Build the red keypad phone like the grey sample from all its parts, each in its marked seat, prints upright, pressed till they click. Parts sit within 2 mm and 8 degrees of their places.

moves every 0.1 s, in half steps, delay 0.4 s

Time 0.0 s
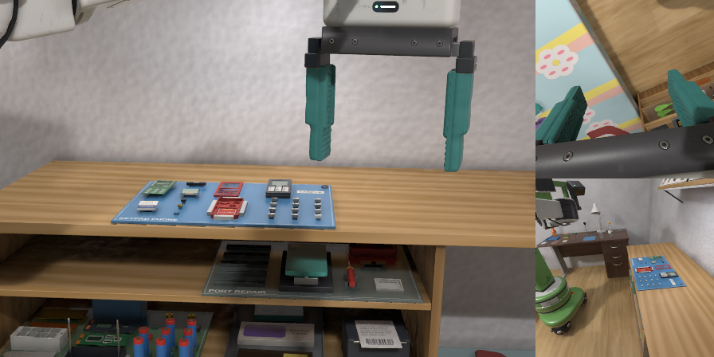C514 R524531383500600500406500534094e500483461

hold
B501500500
B505500500
B510499500
B515499500
B520499500
B524498500
B528498500
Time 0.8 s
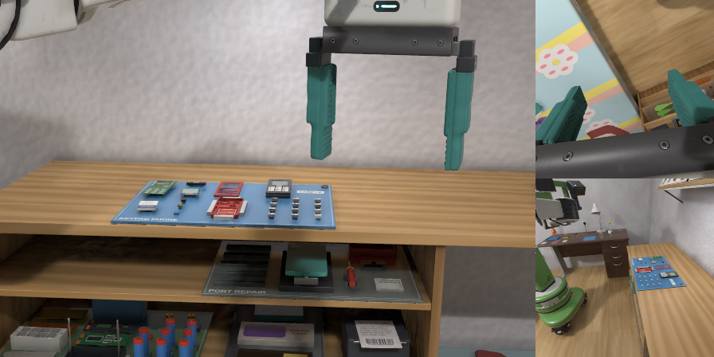C514 R525531385500600500406500534094e501483463

B531498500
B535498501
B538498501
B540497500
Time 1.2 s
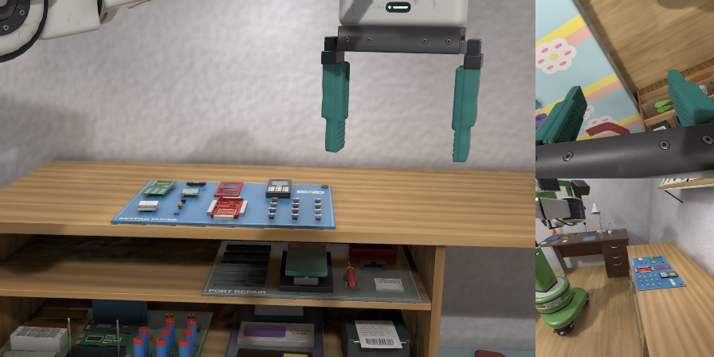C514 R530531396500600500406500534094e505483473

B541497500
B542497500
B542497500
B542497500
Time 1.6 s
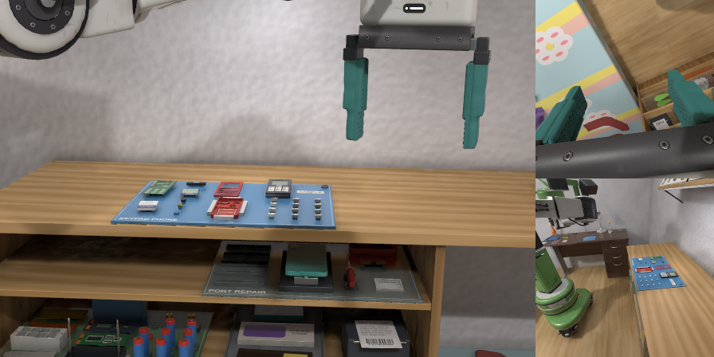C514 R536531410500600500406500534094e512483488

B541498500
B539498501
B536497501
B534498500
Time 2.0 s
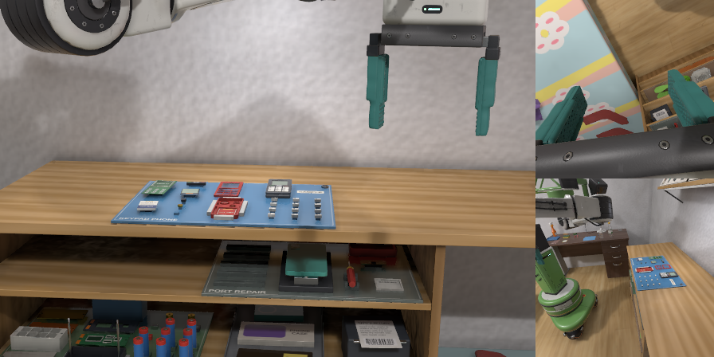C514 R543531427500600500406500534094e519483505

B531498500
B527498500
B523498500
B518499500
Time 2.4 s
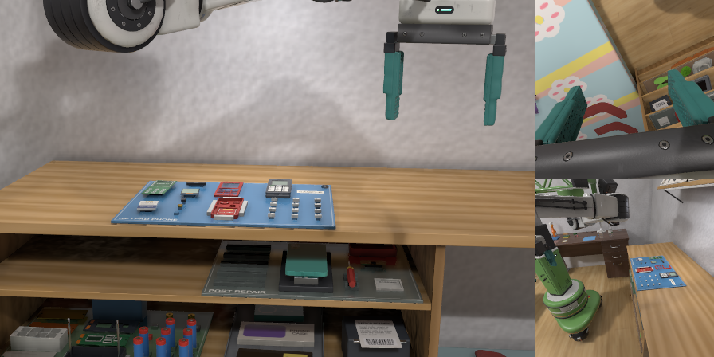C514 R550531442500600500406500534094e526483520

B513500500
B508500500
hold
hold
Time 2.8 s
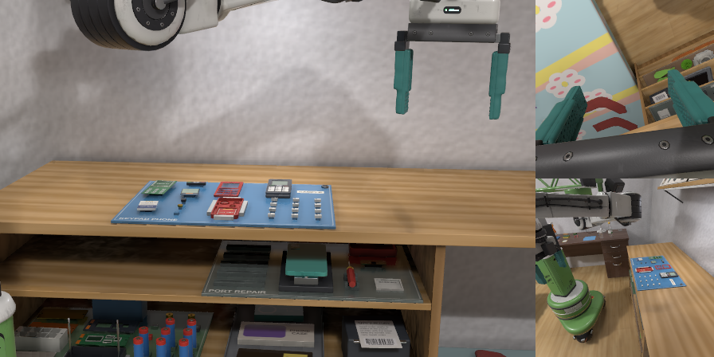C514 R554531452500600500406500534094e530483530

hold
hold
hold
R500498500
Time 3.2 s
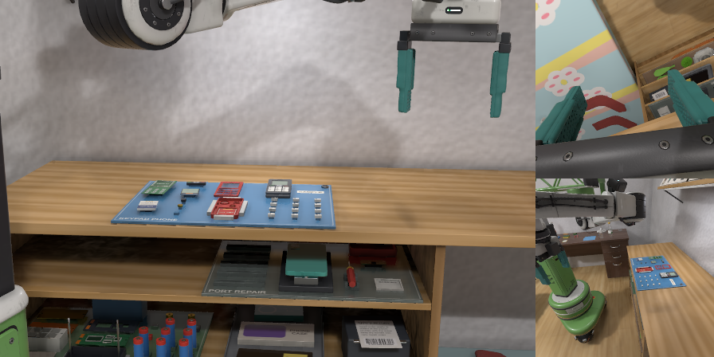C514 R555531453500600500406500534094e531483532

R500490500e500490500
R500474500e500474500
R500458500e500460500
R500450500e500454500
R499446499e500450500
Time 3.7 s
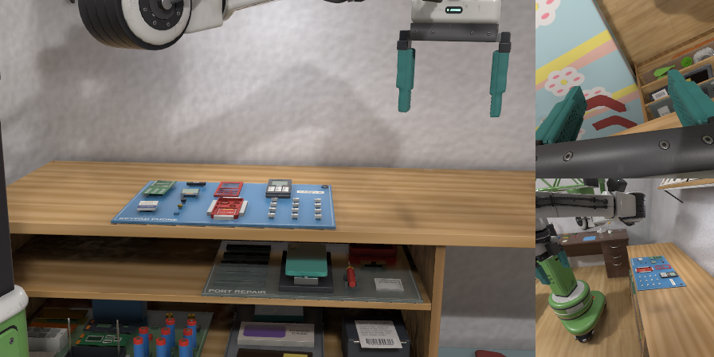C514 R555530453500600500406500534094e531483532

R499448499e500450500
R500456500e500454500
R500472500e501466501
R500488500
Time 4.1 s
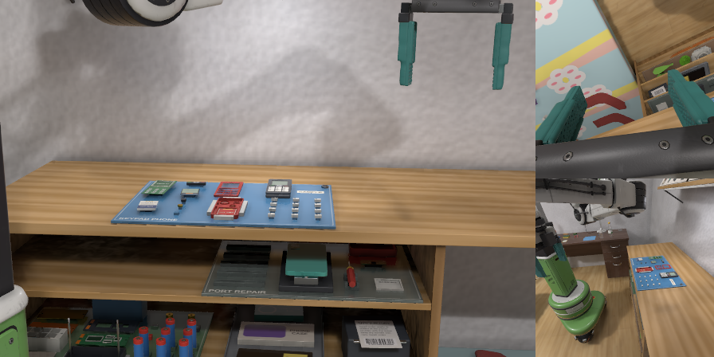C514 R555520453500600500406500534094e530473531

hold
hold
hold
hold
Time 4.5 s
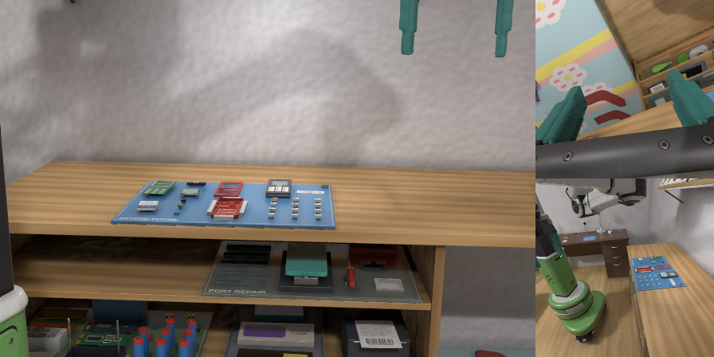C514 R555514453500600500406500534094e531466532

R517514503500498500460
R535532508500498500460
R553552518500496500460
R562566532500496500500
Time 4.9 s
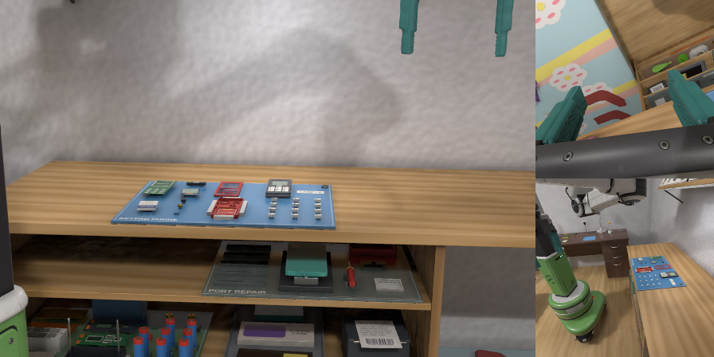C514 R555514453500600500406500534094e531466532

R556574552500494500460
R540572567500494500468e471536539
R519564582500494497500
R503554592500494497500
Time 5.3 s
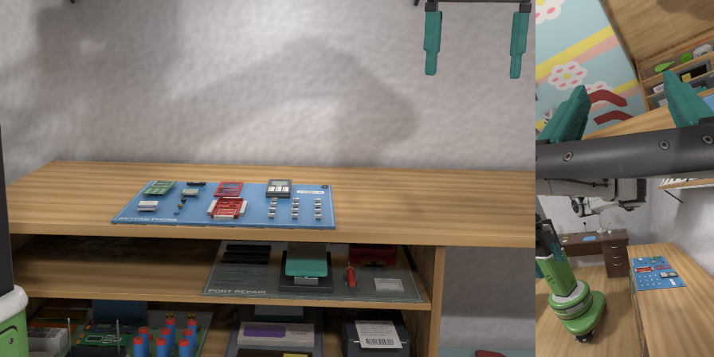C514 R566526459499600500405499531071e531473532

R487546596500494500500
R476542599500494500500
R466534597e418514562
R459530598500496500500
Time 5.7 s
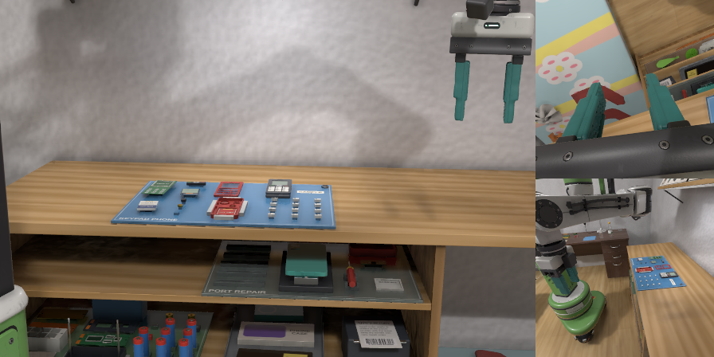C514 R570538474500600500404500528043e523481542

R455526597501494501500
R450522595500494500500
R446522594501494499500e403504541
R441520591501494501500
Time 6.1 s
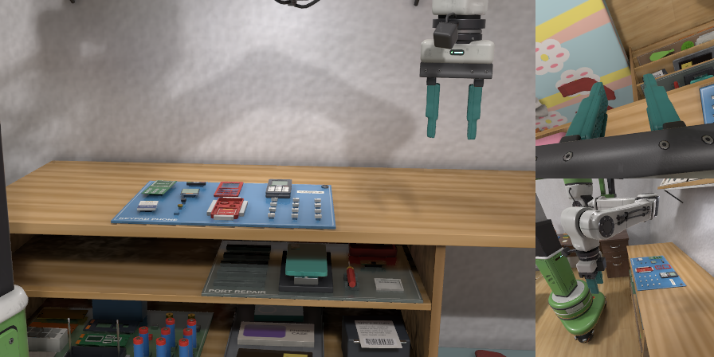C514 R563546495500600499403500524043e506485555

R438518588501494501500
R435520585500494500500
R432516585500494500500e392502518
R429514582500494500500e394496511
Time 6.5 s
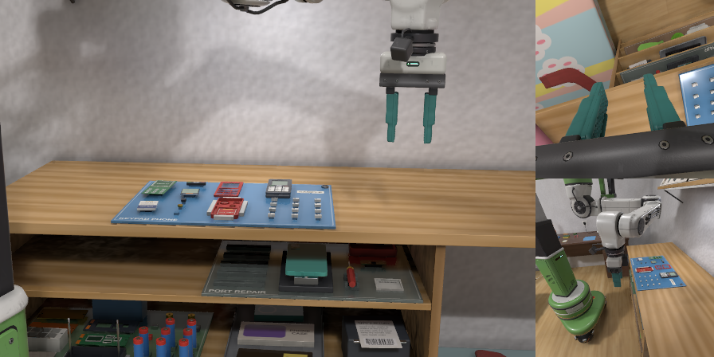C514 R552551515500600500402500520043e486487564

R425514578501494501500
R421514577501494501500
R417514572500494500500
R416514568500494500500e398498484
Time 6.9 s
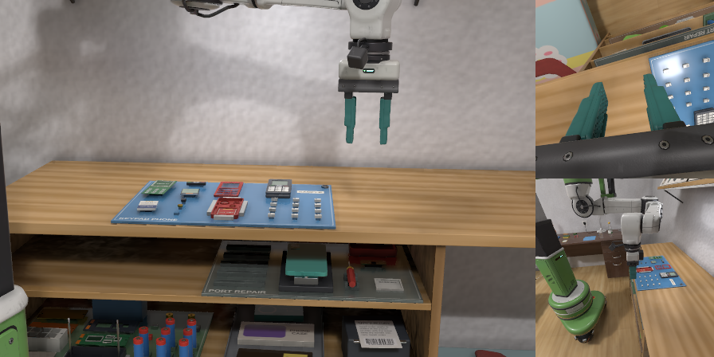C514 R536555535500600500401500515043e463488568

R414514564e400492480
R410514562501496501500e401498473
R406516558500494500500e397522463
R404514554500494500500e402530456
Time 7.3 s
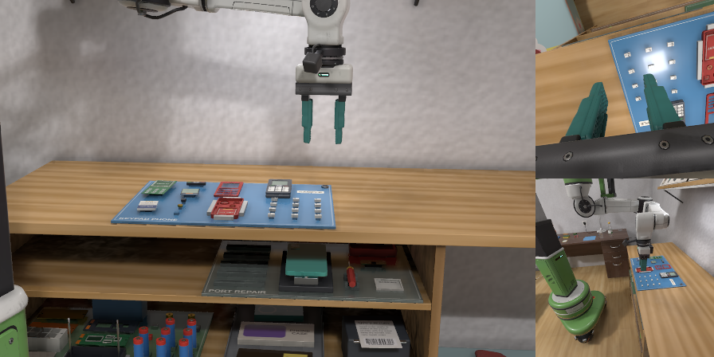C514 R520558548500600500401500511043e440489566

R403516549500494500500e405530450
R402516545501494501500e410534445
R399518539501494501500e417532441
R399518534500494500500e422516439
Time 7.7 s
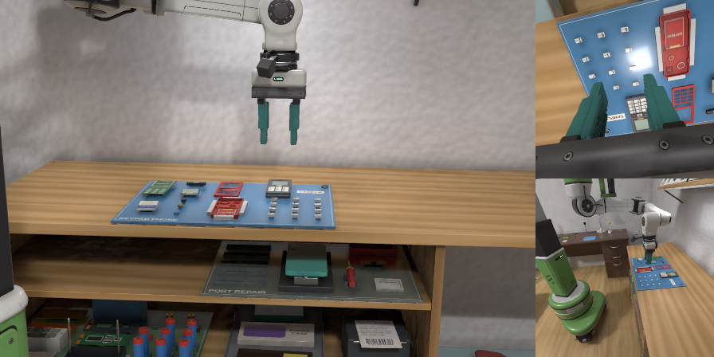C514 R501561561500600500400501508043e419492559

R395522527500494500500e425504437
R395526521500494500500e432502435
R395528510500494503500
R397532497500494503500
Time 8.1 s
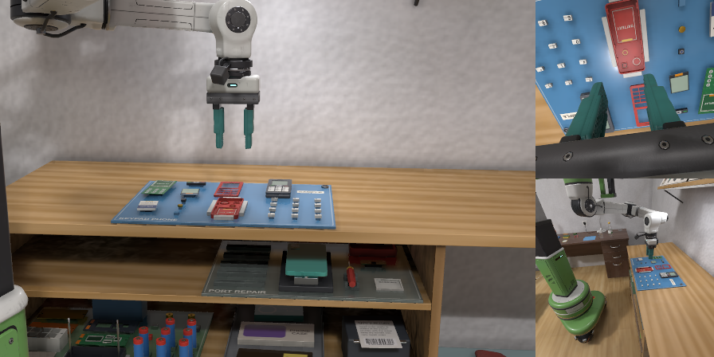C514 R479565570501600500400501504043e400498546

R406542477500494500500
R420548461500494500500
R447542454e464512440
R472530457500498500500e478506460
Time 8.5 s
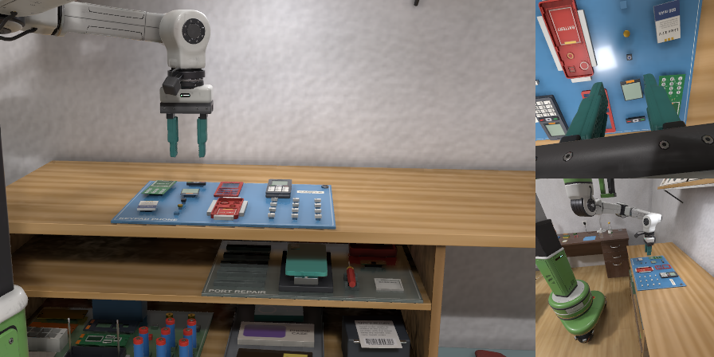C514 R457571572500600500400500499043e386499532

R489516474
hold
hold
hold
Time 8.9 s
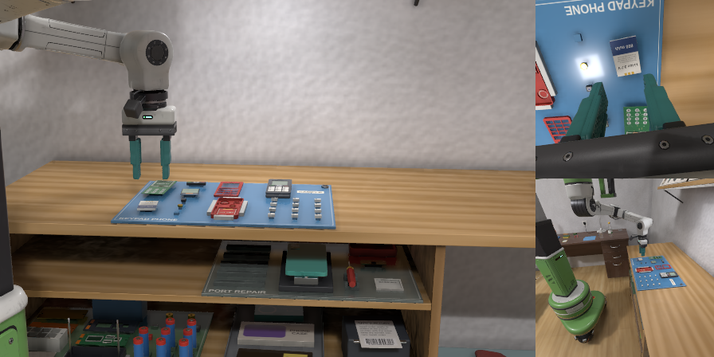C514 R445580563500600500400500496043e378502518

R500514494
R502528490
R502536490
R500534494501498501500
R499530496
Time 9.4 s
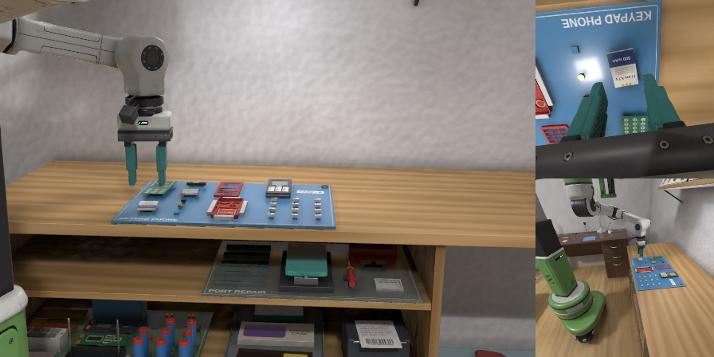C514 R445581562500600500400500496043e378503517

R500522497
R500512500
hold
hold
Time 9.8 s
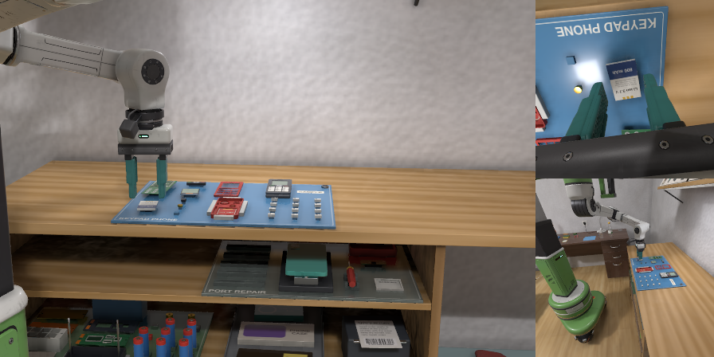C514 R445588560500600500400500496043e379507516

hold
hold
R500500500500500500497
hold
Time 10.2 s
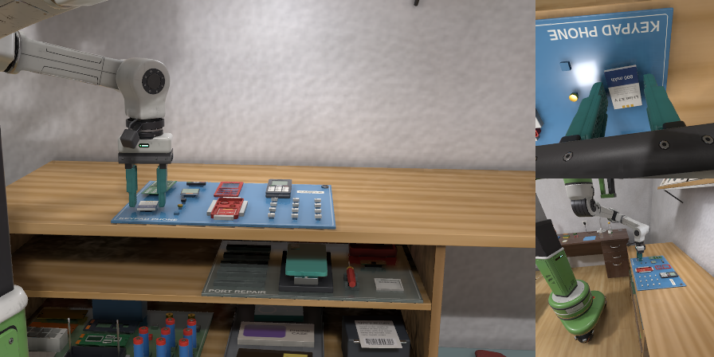C514 R445591560500600500400500495043e379508516

hold
R500498500500500500497
R500498500500500500497
R500500500500500500497
R500500500500500500497
R500500500500500500497
R500500500500500500497
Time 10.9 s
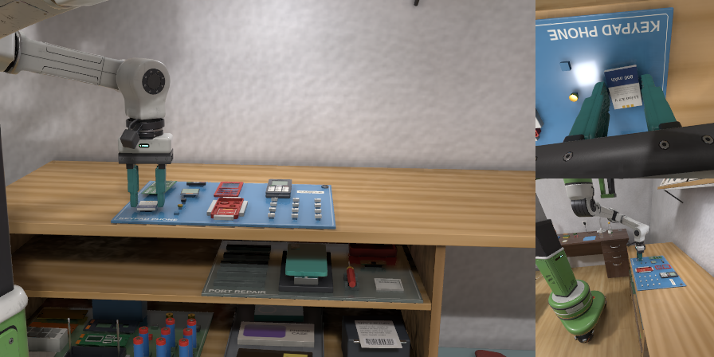C514 R445591560500600500400500495037e379508516

hold
R501500499500500500497
hold
hold
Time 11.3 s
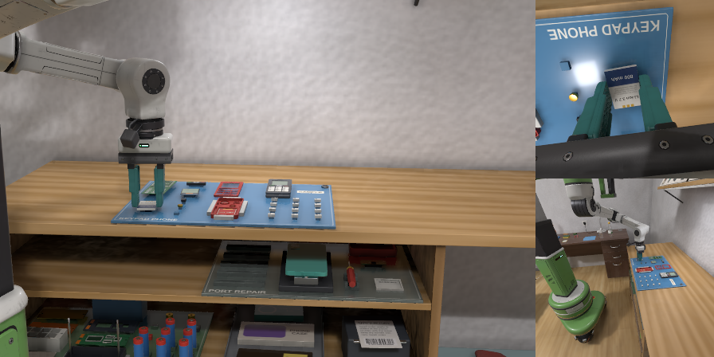C514 R445591560500600500400500495033e379508516

R513484496
R531472495500502500500
R557476492500506500500
R579488490500506500500e539508557
R589494486499506501500e550514566
R592498486500508500500e558520566
R591500487500508500500
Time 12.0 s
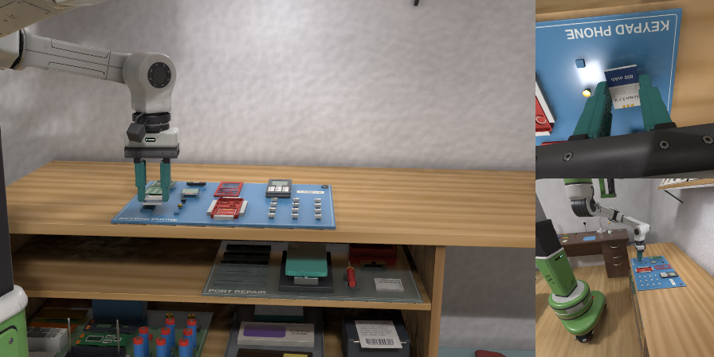C514 R451587559500600500400500497033e381508520

R588500487500506500500
R572510488500506500500
R554520492
R527516496
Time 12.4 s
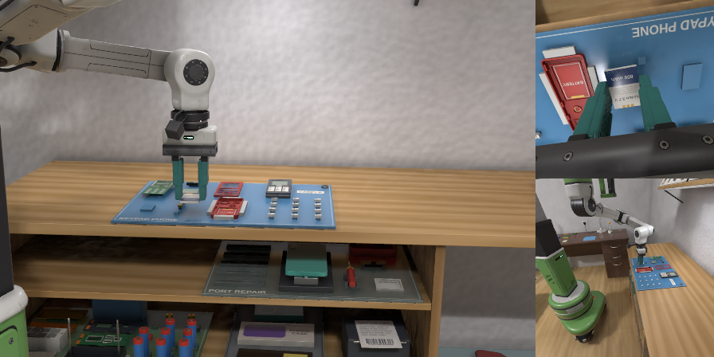C514 R470586557499600500400499503033e393512534

hold
R500500500
hold
hold
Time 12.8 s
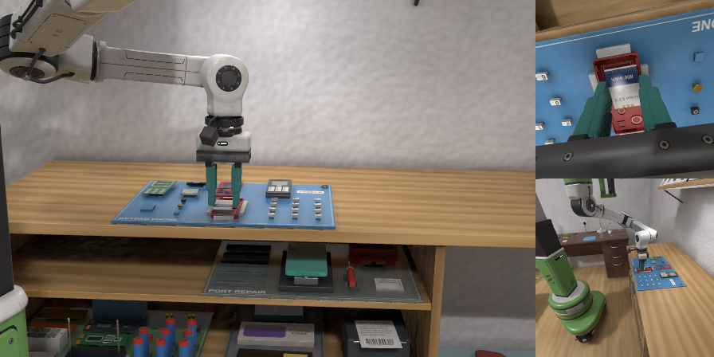C514 R482589555499600500400499505033e402517541

hold
R500500500
R499502501
R499506501
R500508500
R501504499500502500500
hold
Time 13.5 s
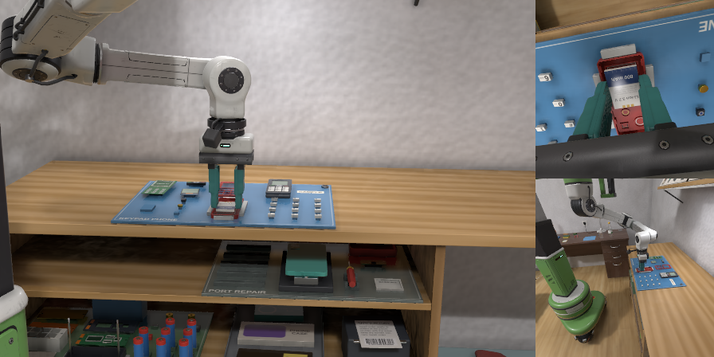C514 R482590555499600500400499505033e402517540

hold
R500500500501500501505
hold
hold
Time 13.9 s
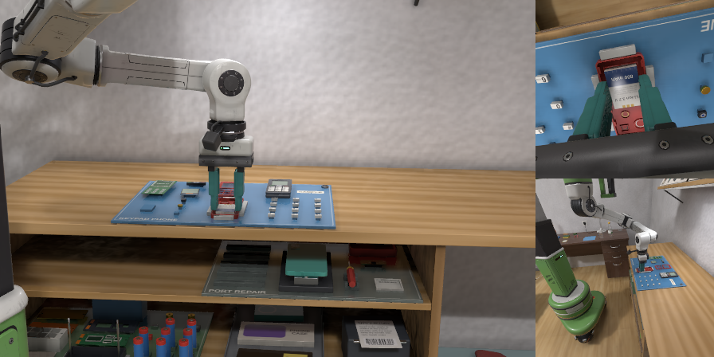C514 R482591555499600500400499506033e402518540

hold
hold
hold
hold
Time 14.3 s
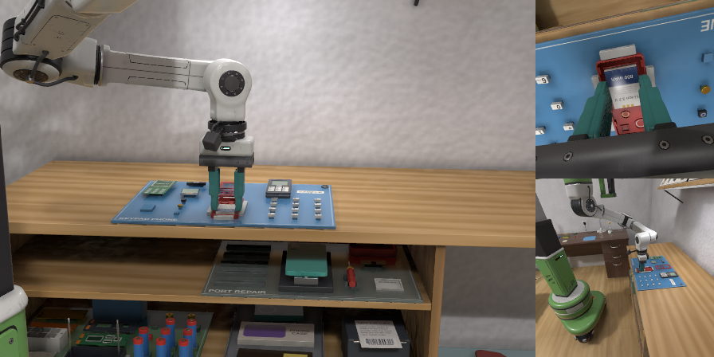C514 R482591555499600501400499506033e403518541

hold
hold
hold
R499496499499500499500
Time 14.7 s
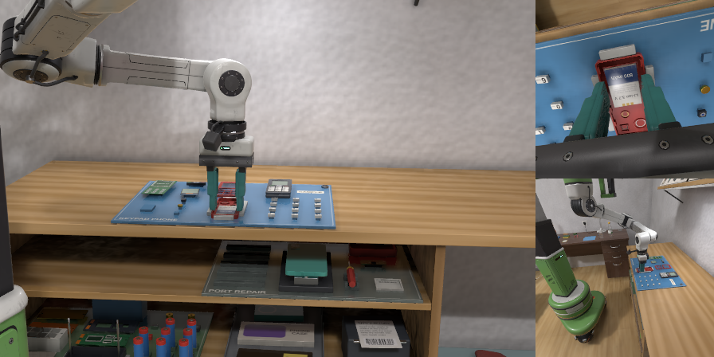C514 R482591555499600501400499506038e402518541

R499494499499500499476
R500494500
hold
hold
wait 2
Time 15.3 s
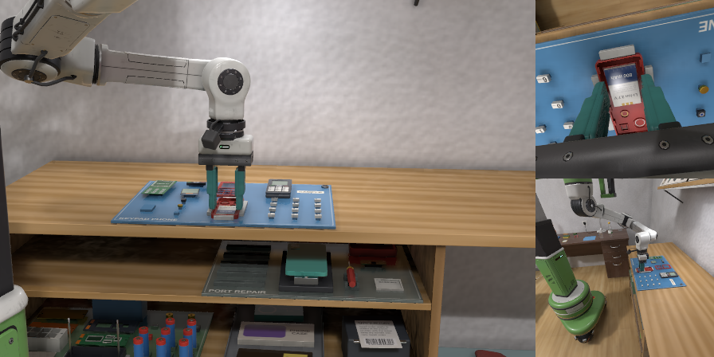C514 R482590555499600500400499506038e402517540

hold
hold
R500502500
R500512500
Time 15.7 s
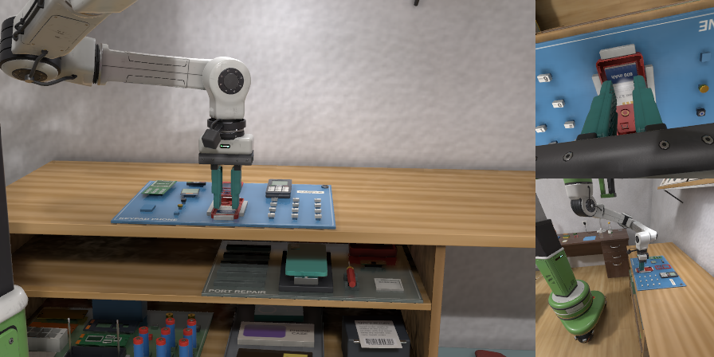C514 R482590555499600500400499506014e402517540

R500520500
R500514500
hold
hold
R500508500e500498503
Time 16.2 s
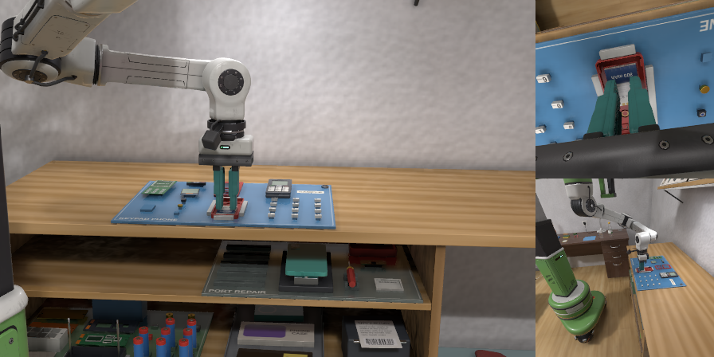C514 R482591555499600500400499506014e402518540

R500502500
hold
hold
hold
hold
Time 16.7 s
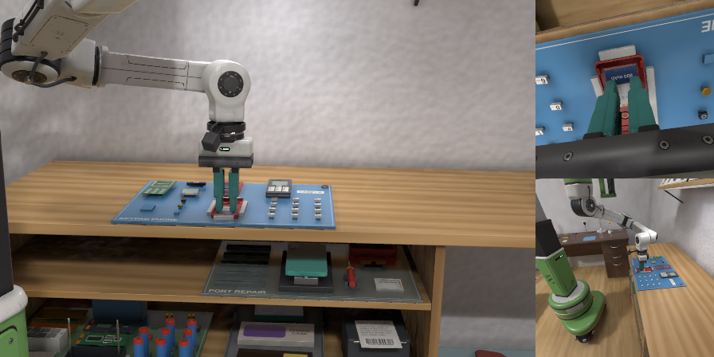C514 R482591555500600500400500506014e402518540

R500508500
R500514500
R499514499500500500500
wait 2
R500502500500500500503
R499488499500498500500
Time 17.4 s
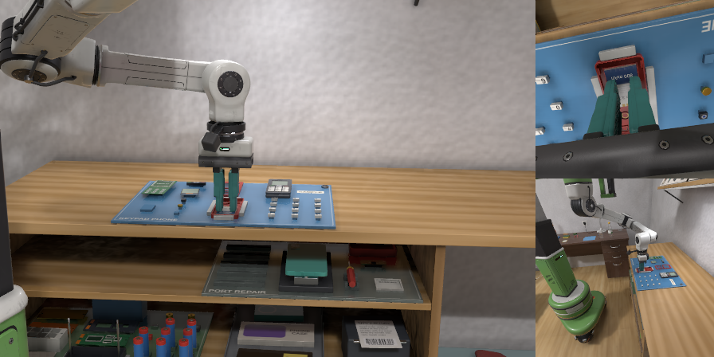C514 R482591555500600500400500506014e402518540

R490476501500482500500
R482472504500466500500
R474482508500448500500e479502478
R469490508500436500500
R464496509500432500500
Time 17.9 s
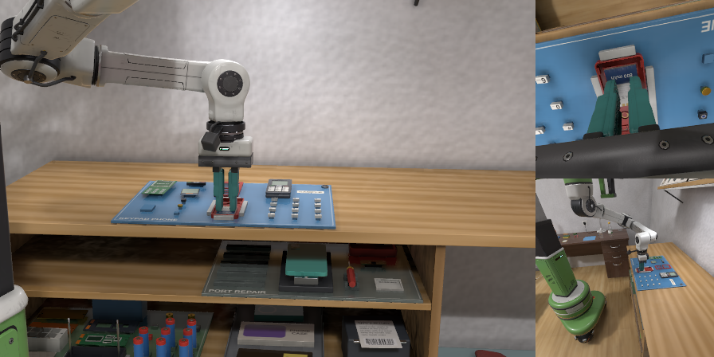C514 R482589555500600500400500504017e401517539

R464498509500430500500
R464500509500430500500
R464500509500432500500e484520463
R464500509500432500500e485518464
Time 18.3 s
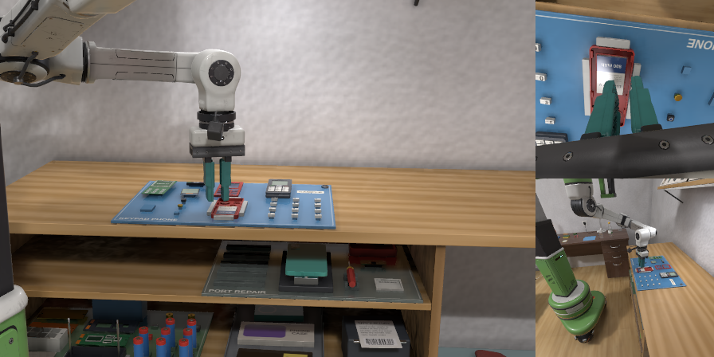C514 R476586557500600500406500465017e396520533

R464500509500430500500e488522464
R464500509500430500500e489524463
R467502509500434500500
R473510507500446500500
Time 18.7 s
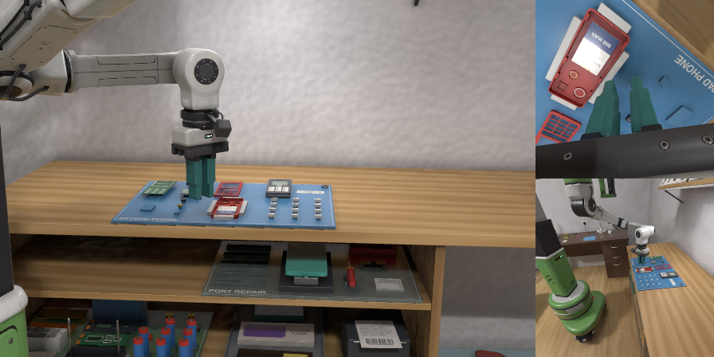C514 R468586559500600500436500423017e392524525

R480518505500460500500
R489522503501478501500
R497520500
R500512500
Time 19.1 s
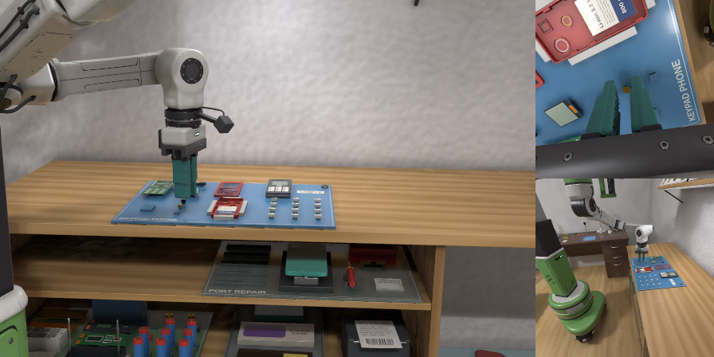C514 R461587561501600500480500402017e390530517

R500504500
hold
hold
R500500500500500500497
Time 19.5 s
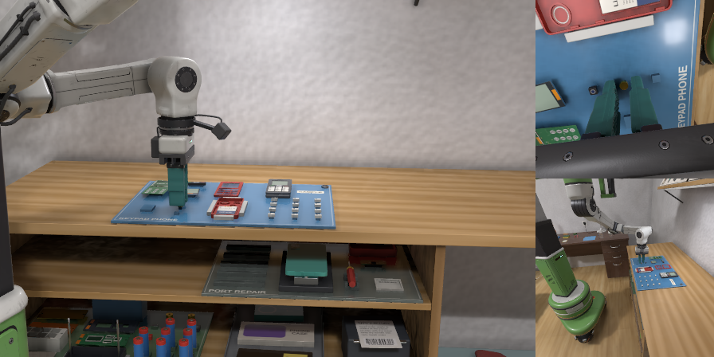C514 R459591561500600500494500400017e391533514

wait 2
R500500500500500500496
R500500500500500500497
hold
R500500500500500500497
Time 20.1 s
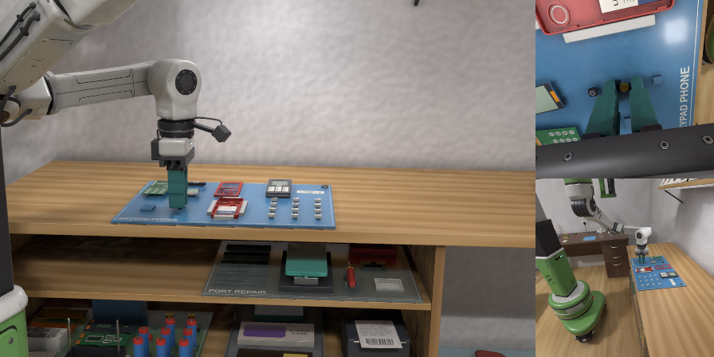C514 R459591561500600500494500400014e391533514

hold
hold
hold
R501492499
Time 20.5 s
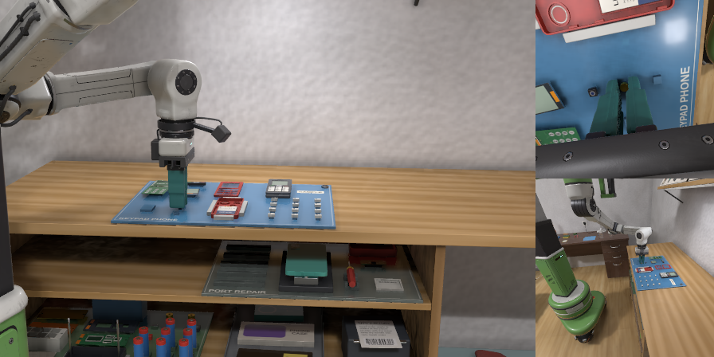C514 R459591561500600500494500400009e391533514

R506482500
R527478505e514494528
R554478509e532498550
R583484514e556508566
R597494517e571516570
R586512514e568518556
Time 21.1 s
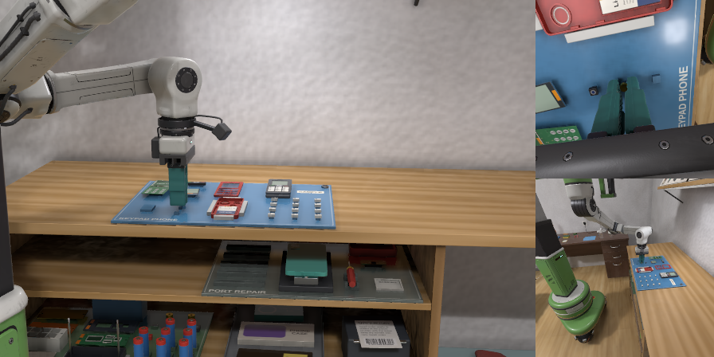C514 R460589561500600500494500400009e392532517

R563522511e552516536
R534516506
hold
hold
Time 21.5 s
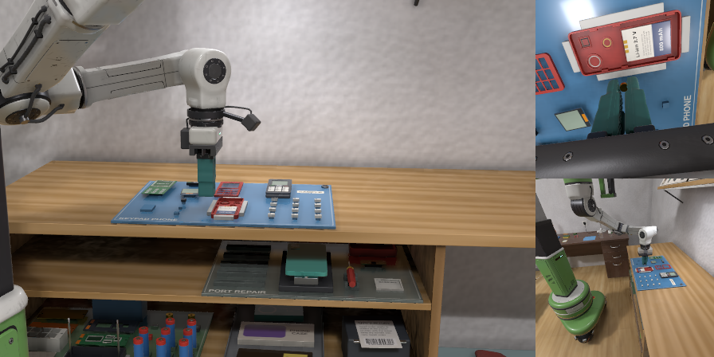C514 R477587564500600500493500400009e404535530

hold
R500508500
R500514500
R500512500
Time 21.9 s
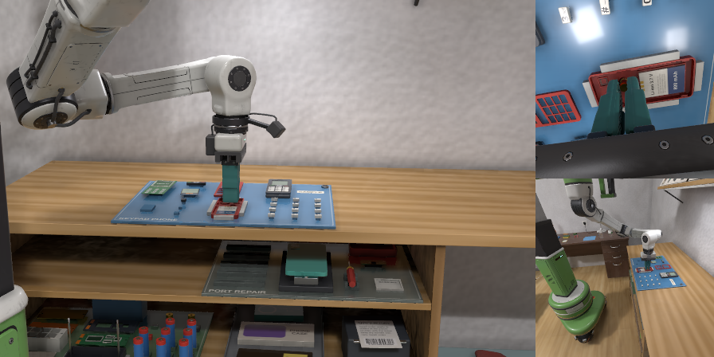C514 R484590565500600500494500400009e408536532

hold
hold
hold
R500500500500498500503
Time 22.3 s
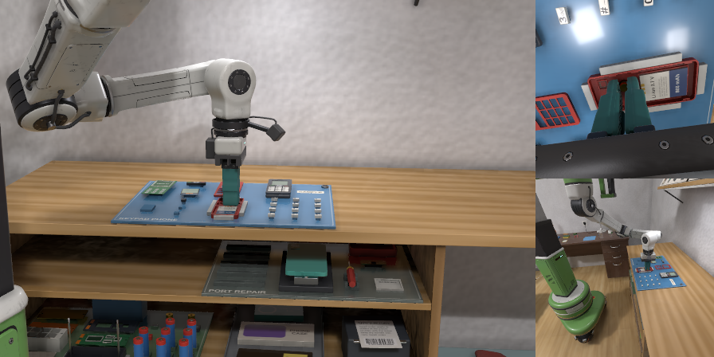C514 R484592566500600500494500400009e408537532

hold
hold
hold
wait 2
R500490500500500500511
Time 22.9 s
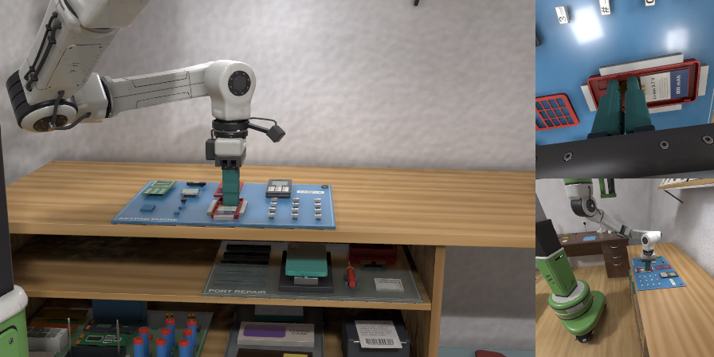C514 R484592566500600500494500400010e408537531

R504482501500502500500
R518476510497510500500
R536474529497518500500
R556482546500526500500e551474559
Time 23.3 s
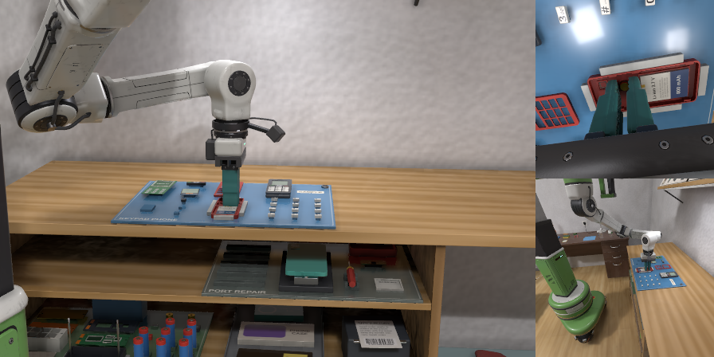C514 R484592566500600500494500400015e408537532

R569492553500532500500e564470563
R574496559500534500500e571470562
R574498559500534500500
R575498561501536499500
